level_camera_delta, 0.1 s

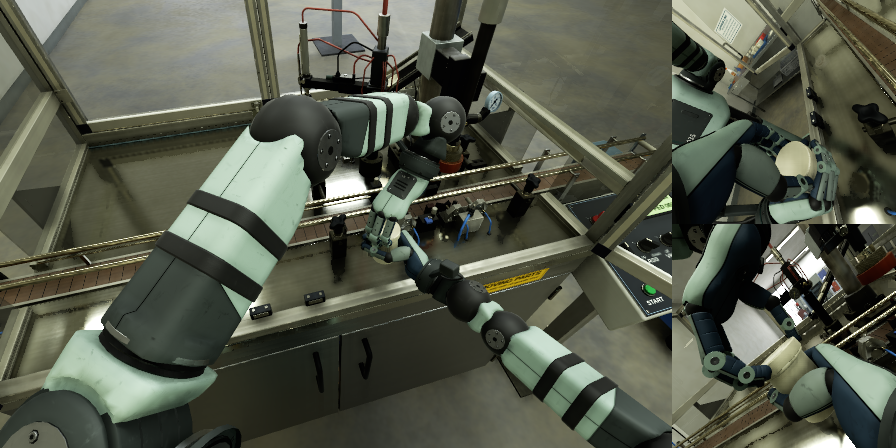R 56 490 395, -99 -3 10, 10 1 100, 3, tips 12 28 101, 16 48 102, 4 39 102, -10 42 100. L 86 453 393, 1 100 -2, 68 0 74, 46, tips 17 -9 105, 16 -68 105, 2 -67 105, -10 -59 102. Camera 623, 0 74 67, 100 0 0

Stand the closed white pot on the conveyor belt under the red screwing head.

R499500498500498500497t505530484i501487496m500497499r500498499 L500500501501502500485t497457484i501528492m502516495r501500501
